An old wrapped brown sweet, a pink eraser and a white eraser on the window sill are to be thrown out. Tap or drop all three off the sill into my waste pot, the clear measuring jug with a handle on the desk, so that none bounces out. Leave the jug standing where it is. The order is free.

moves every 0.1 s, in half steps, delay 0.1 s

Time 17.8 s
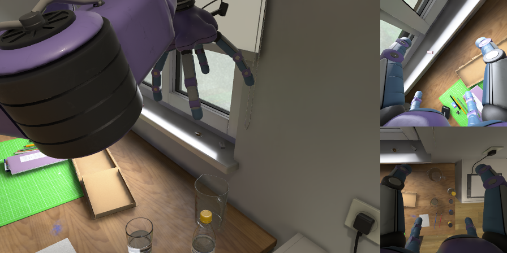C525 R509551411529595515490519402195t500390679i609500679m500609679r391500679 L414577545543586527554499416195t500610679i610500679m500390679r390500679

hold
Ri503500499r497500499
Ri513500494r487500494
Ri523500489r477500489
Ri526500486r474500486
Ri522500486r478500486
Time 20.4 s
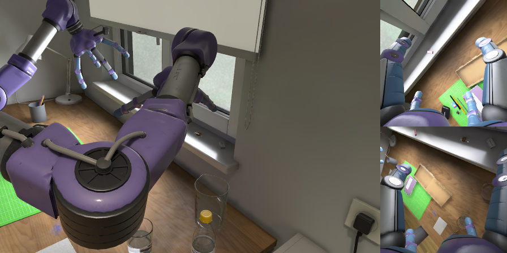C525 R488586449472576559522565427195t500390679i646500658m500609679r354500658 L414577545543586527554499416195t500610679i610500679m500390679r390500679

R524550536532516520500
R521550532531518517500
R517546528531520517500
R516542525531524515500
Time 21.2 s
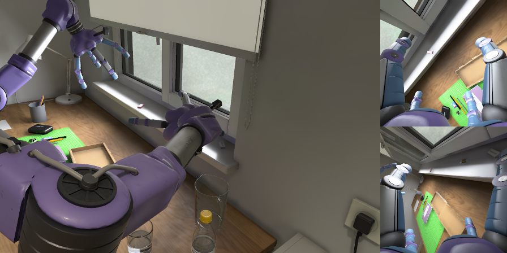C525 R495602460482537591487591460195t500390679i646500658m500609679r354500658 L414577545543586527554499416195t500610679i610500679m500390679r390500679

R516522504518534508500
R517518503517536507500
R516514500514538508500
R513510498511538509500
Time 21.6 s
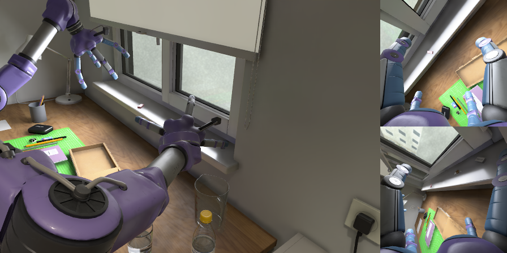C525 R499605461505525597473593477195t500390679i646500658m500609679r354500658 L414577545543586527554499416195t500610679i610500679m500390679r390500679

R511504497509536509500
R509498500506534510500
R508496502502536513500
R504498505496538516500
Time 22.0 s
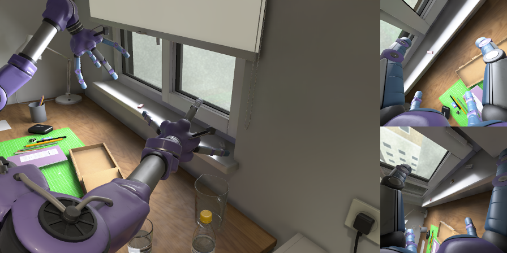C525 R502605461526522594462592489195t500390679i646500658m500609679r354500658 L414577545543586527554499416195t500610679i610500679m500390679r390500679

R496500507490536522500
R492500510487532523500
R494504510485528524500
R494510510481524526500
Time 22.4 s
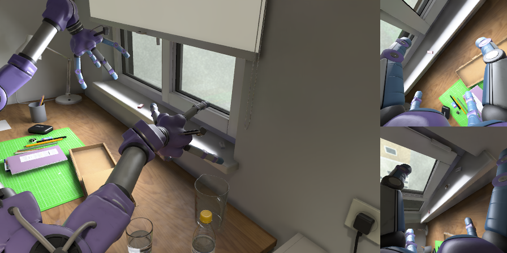C525 R502606462543535583446584493195t500390679i646500658m500609679r354500658 L414577545543586527554499416195t500610679i610500679m500390679r390500679

R495514509478522527500
R498516508477520526500
R502520508475518525500
R506522510475518525500
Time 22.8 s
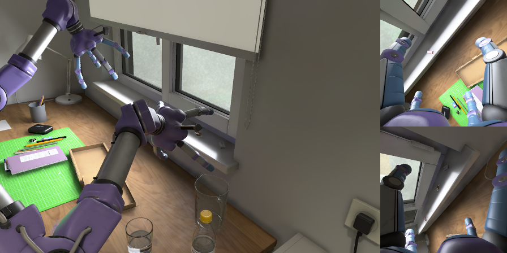C525 R502610463545556570430571489195t500390679i646500658m500609679r354500658 L414577545543586527554499416195t500610679i610500679m500390679r390500679

R508522514474518527500
R510520519472516526500
R513520526470514525500
R517520532470514525500
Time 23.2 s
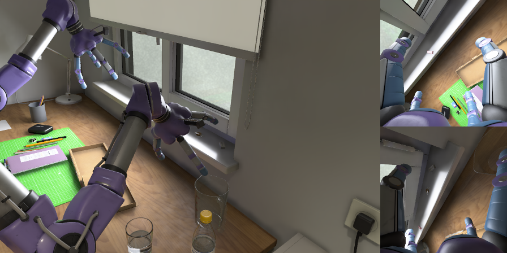C525 R503615467540575552417554485195t500390679i646500658m500609679r354500658 L414577545543586527554499416195t500610679i610500679m500390679r390500679

R518518537470514525500
R520516543470512525500
R521516548471510527500
R521516553471508527500
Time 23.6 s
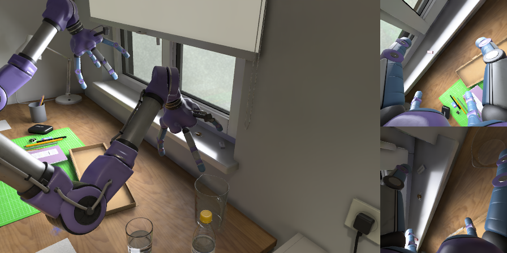C525 R506619475527591533407534483195t500390679i646500658m500609679r354500658 L414577545543586527554499416195t500610679i610500679m500390679r390500679

R521516553472506526500
R518516549475506525500
R517520539478508527500
R517522532483508527500
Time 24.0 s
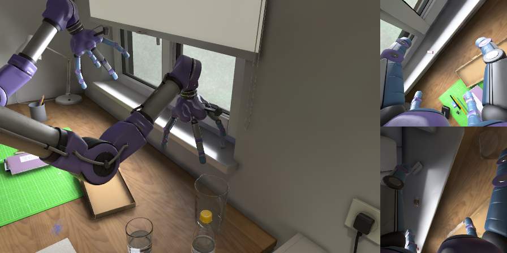C525 R509623485509599514402511483195t500390679i646500658m500609679r354500658 L414577545543586527554499416195t500610679i610500679m500390679r390500679

R512518520489506519500
R505508507495504509500
hold
hold
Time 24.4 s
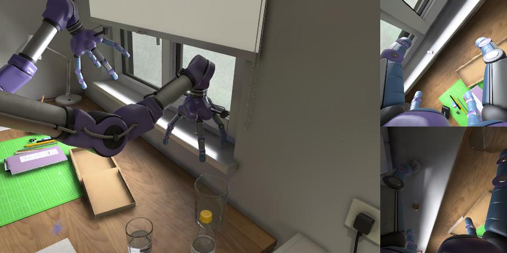C525 R510625487499600509401501485195t500390679i646500658m500609679r354500658 L414577545543586527554499416195t500610679i610500679m500390679r390500679

hold
hold
R503500499
R510502499
R519506499
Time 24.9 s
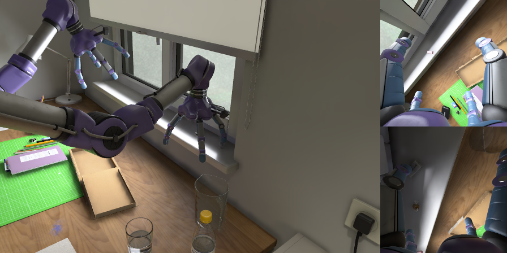C525 R510625487500600509401501485195t500390679i646500658m500609679r354500658 L414577545543586527554499416195t500610679i610500679m500390679r390500679

R521510500503500499500
R515516502
R509518500
R502516501
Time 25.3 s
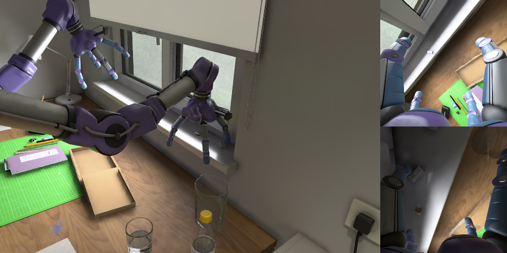C525 R514628487500600510401502485195t500390679i646500658m500609679r354500658 L414577545543586527554499416195t500610679i610500679m500390679r390500679

R496510500
R490506497
R484502496
R476500494
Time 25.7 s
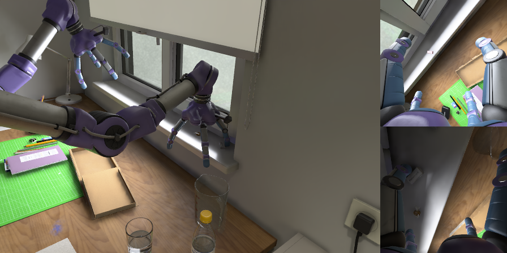C525 R513630487500599510401502485195t500390679i646500658m500609679r354500658 L414577545543586527554499416195t500610679i610500679m500390679r390500679

R467500493
R462500490
R461500492
R464500491
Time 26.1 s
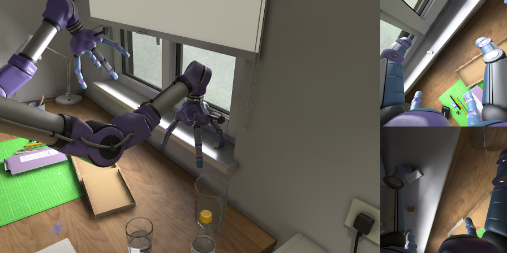C525 R507629485501599510401502485195t500390679i646500658m500609679r354500658 L414577545543586527554499416195t500610679i610500679m500390679r390500679

R470502492
R478500495
R489484503499498502500
R494472515499494502500
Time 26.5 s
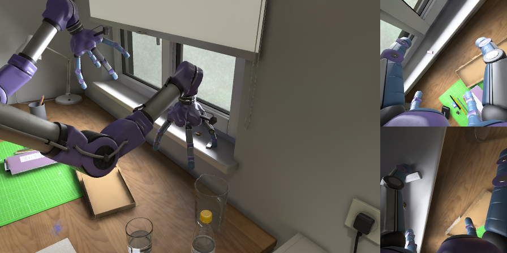C525 R501629484501599510401502485195t500390679i646500658m500609679r354500658 L414577545543586527554499416195t500610679i610500679m500390679r390500679

R489474537497482501500
R477488558494470499500
R472496571494464499500
R473500570497464498500
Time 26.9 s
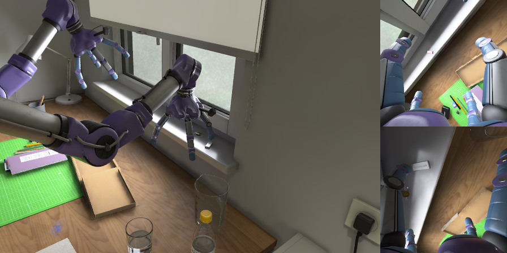C525 R497625492499600507404501470195t500390679i646500658m500609679r354500658 L414577545543586527554499416195t500610679i610500679m500390679r390500679

R480500557497470496500
R484502541499480497500
R492500523501490498500
hold
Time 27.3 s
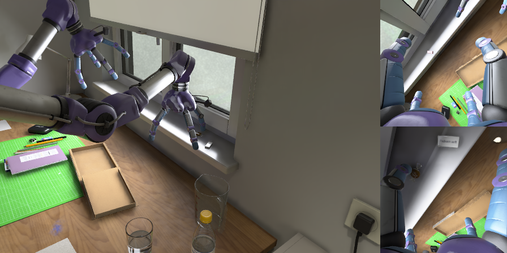C525 R493625503499600505412501453195t500390679i646500658m500609679r354500658 L414577545543586527554499416195t500610679i610500679m500390679r390500679

hold
R501500498500500500500
hold
hold
R505504503
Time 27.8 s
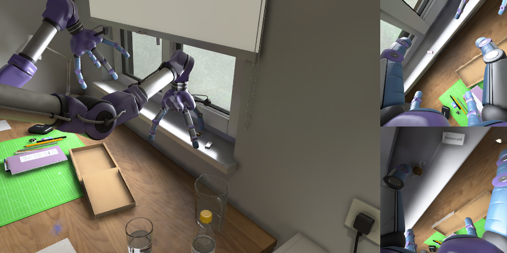C525 R493625503499600505412502452195t500390679i646500658m500609679r354500658 L414577545543586527554499416195t500610679i610500679m500390679r390500679

R510508506
R511512504
R508514502500498500500
R503516499
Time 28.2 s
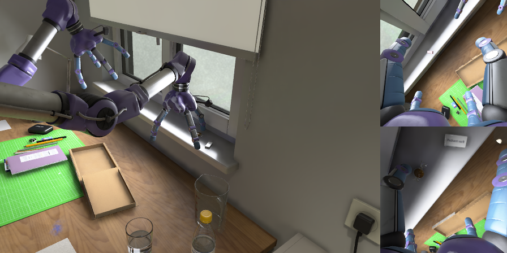C525 R495627504499600505412501452195t500390679i646500658m500609679r354500658 L414577545543586527554499416195t500610679i610500679m500390679r390500679

R501516498498498499500
R497512496499498497500
R494506494
R486502488500498500500
